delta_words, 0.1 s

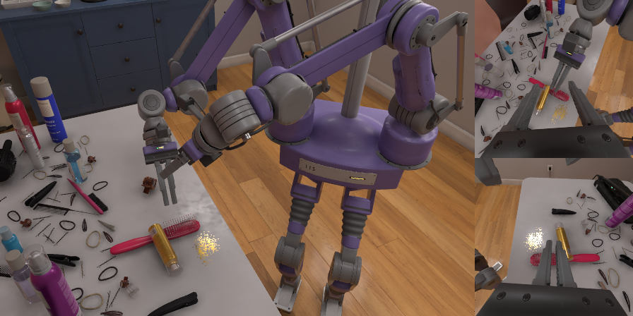R -165 641 649, 21 69 -69, -95 -1 -30, 7. L -135 517 631, -54 75 37, 57 0 82, 60. Camera 767, 0 62 79, 100 0 0

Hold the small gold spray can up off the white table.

R tipaway 0 open 40 L right 0
